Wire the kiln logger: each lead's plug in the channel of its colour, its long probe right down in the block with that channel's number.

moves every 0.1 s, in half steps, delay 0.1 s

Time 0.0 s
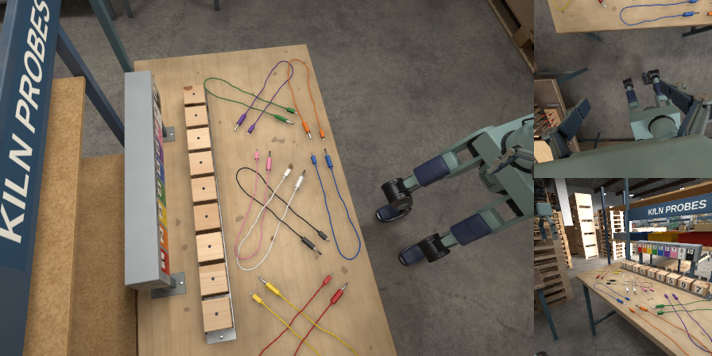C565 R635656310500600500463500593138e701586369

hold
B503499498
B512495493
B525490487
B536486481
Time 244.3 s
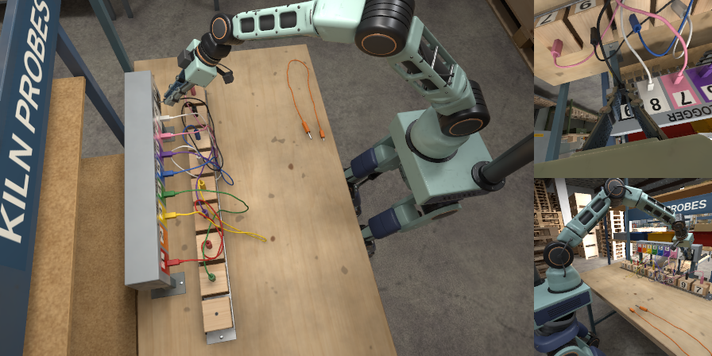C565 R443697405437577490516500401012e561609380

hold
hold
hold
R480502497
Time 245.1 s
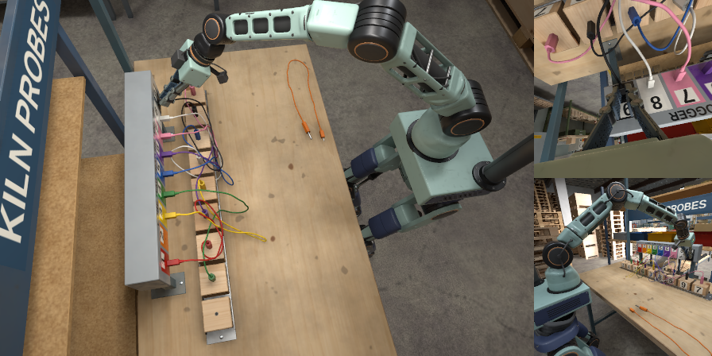C565 R440697404438578489517500401012e558612379

R474506495
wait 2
R490502498
R502500500
R506498500
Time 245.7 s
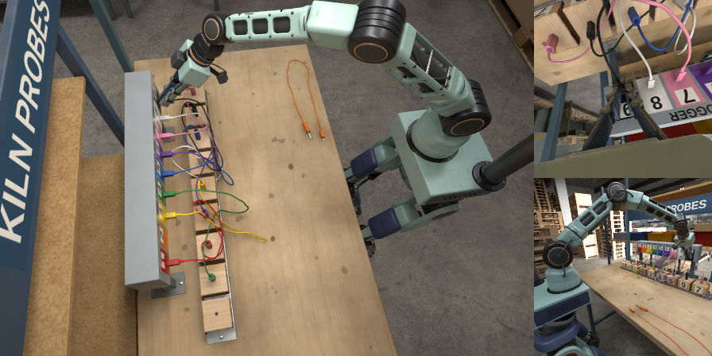C565 R440697404438578490516500401012e558612379

hold
R504498500
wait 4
R506496500500500500510
R506496502500500500506
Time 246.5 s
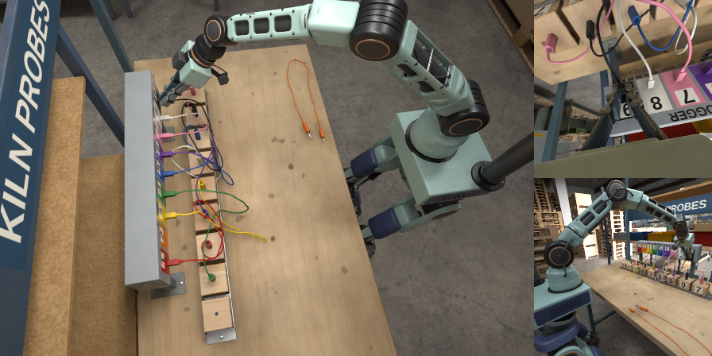C565 R440697404437577490516500401012e559610379

R512488502500500500515
R518482503
R536472507500498500510
R558462510
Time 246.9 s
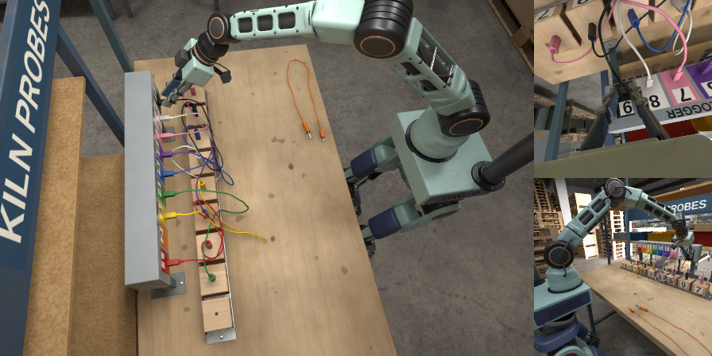C565 R442695404437577490516500401025e561608379

R583466515498492500500
R603482519498480498500
R617504526500466498500
R619524528500452498500
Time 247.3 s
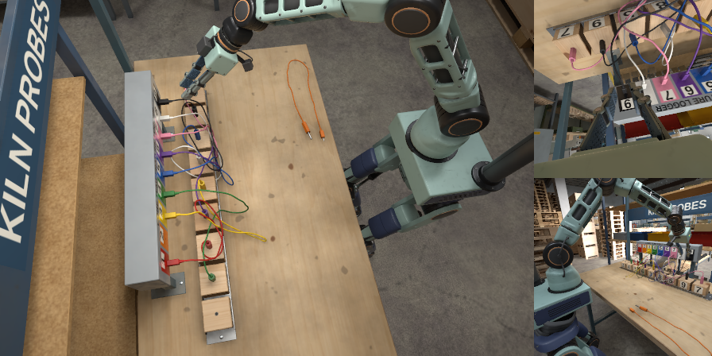C565 R459688408437576485523500403030e574596383

R621538528498442498500
R619546528498436498500
R621550530500432498500
R619554528498430498500
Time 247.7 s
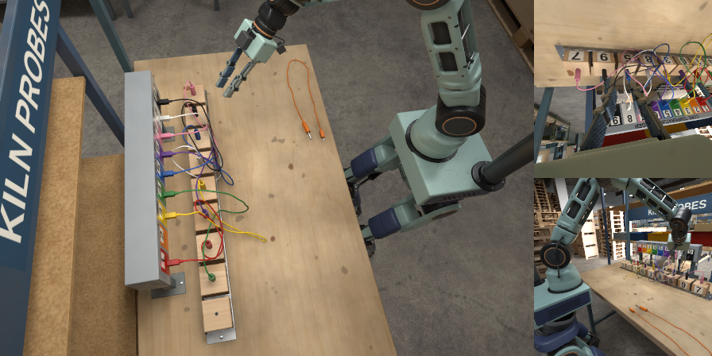C565 R485695414448577463559501419030e580594396

R619558530498430498500
R615560530500432498500
R615562526500432498500
R615566524498432498500
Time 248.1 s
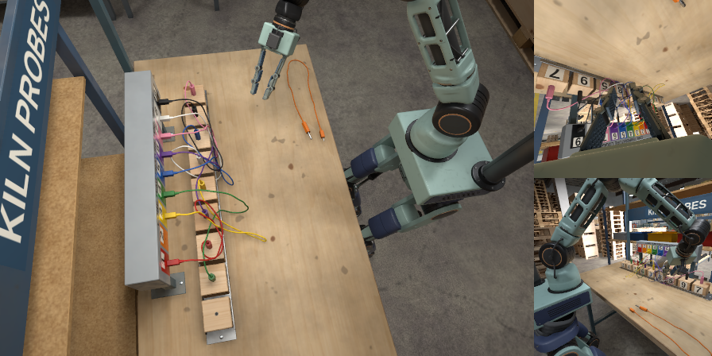C565 R507705420469577444588501452030e578601409

R609568525498434498500
R607570525500436498500
R591568521500444498500
R571566516500458498500
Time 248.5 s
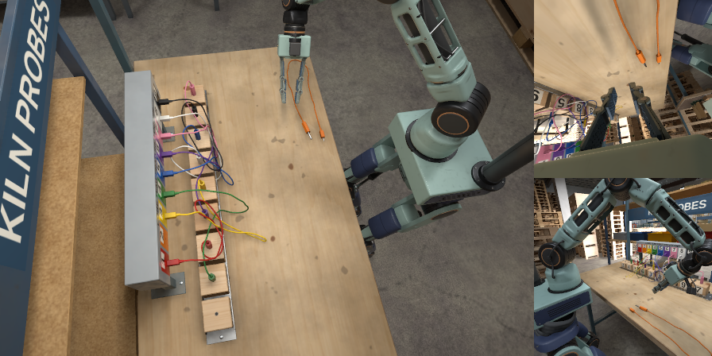C565 R534721426503576436600501505030e573610418

R544556511502472500500
R522542505502486500500
R508524502
hold
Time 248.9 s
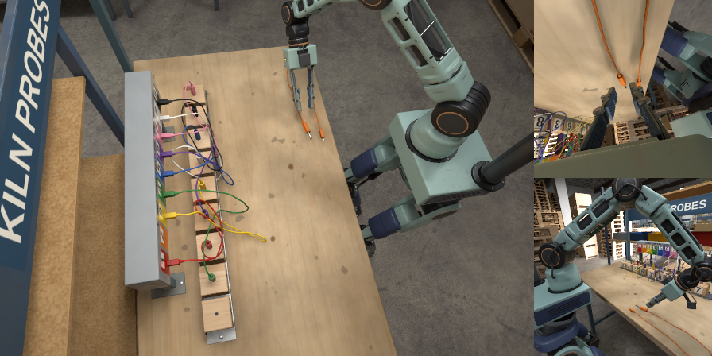C565 R545732428517576438596501527030e570617422

R500502500
hold
hold
hold
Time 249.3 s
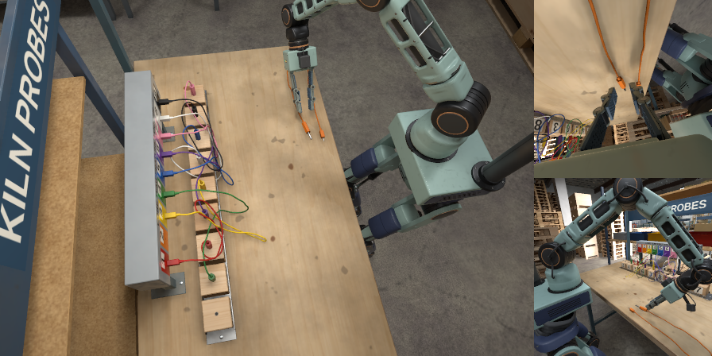C565 R545734428517577438596500527030e569618422

R502508486500496500500
R503518472500494500500e486502484
R503528458500494500500
R505536458500494500500
